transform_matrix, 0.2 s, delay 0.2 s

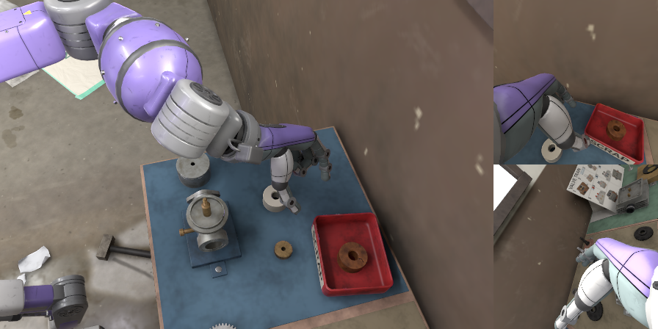R 467 -353 270, 88 37 -29, 26 -90 -36, 96, tips 15 -12 123, 21 106 124, 4 106 125, -13 107 122. L 643 -31 104, 28 -46 -84, -85 -52 0, 37, tips 15 -11 124, 15 -83 125, 6 -43 74, -10 -40 66. Camera 470 -280 611, 16 52 -84, 96 -28 1
right matrix: 0.397 0.259 0.880 0.467 -0.244 -0.895 0.374 -0.353 0.885 -0.363 -0.292 0.270; gripper: 0.096; thumb: 0.015 -0.012 0.123; index: 0.021 0.106 0.124; middle: 0.004 0.106 0.125; ring: -0.013 0.107 0.122
left matrix: 0.443 -0.852 0.280 0.643 -0.717 -0.524 -0.459 -0.031 0.538 0.003 -0.843 0.104; gripper: 0.037; thumb: 0.015 -0.011 0.124; index: 0.015 -0.083 0.125; middle: 0.006 -0.043 0.074; ring: -0.010 -0.040 0.066

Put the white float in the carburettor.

right matrix: 0.397 0.258 0.881 0.467 -0.244 -0.896 0.372 -0.353 0.885 -0.362 -0.293 0.270
left matrix: 0.331 -0.899 0.287 0.602 -0.681 -0.438 -0.586 0.041 0.653 -0.001 -0.758 0.071; ring: -0.010 -0.040 0.065
